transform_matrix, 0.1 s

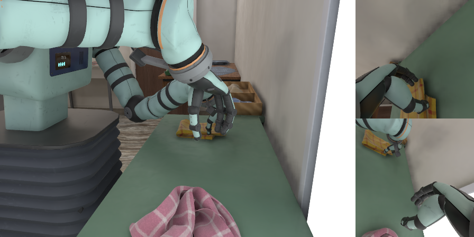R 474 -227 142, -1 0 -100, 70 71 -1, 39, tips 13 14 105, 18 65 105, 4 65 105. L 486 111 27, -17 26 -95, -77 -64 -4, 44, tips 13 -11 104, 18 -68 105, 3 -68 105. Base. Camera 489 -668 297, -15 95 -29, 99 15 -1
right matrix: -0.714 0.700 -0.006 0.474 0.700 0.714 -0.001 -0.227 0.004 -0.006 -1.000 0.142; gripper: 0.039; thumb: 0.013 0.014 0.105; index: 0.018 0.065 0.105; middle: 0.004 0.065 0.105
left matrix: 0.617 -0.769 -0.168 0.486 -0.725 -0.638 0.258 0.111 -0.306 -0.038 -0.951 0.027; gripper: 0.044; thumb: 0.013 -0.011 0.104; index: 0.018 -0.068 0.105; middle: 0.003 -0.068 0.105
base: 0.000 0.000 0.000

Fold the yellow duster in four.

right matrix: -0.714 0.700 -0.006 0.474 0.700 0.714 -0.002 -0.226 0.003 -0.006 -1.000 0.142; thumb: 0.012 0.013 0.105; middle: 0.004 0.066 0.105
left matrix: 0.616 -0.769 -0.168 0.487 -0.726 -0.638 0.258 0.111 -0.305 -0.037 -0.952 0.018; index: 0.018 -0.067 0.105
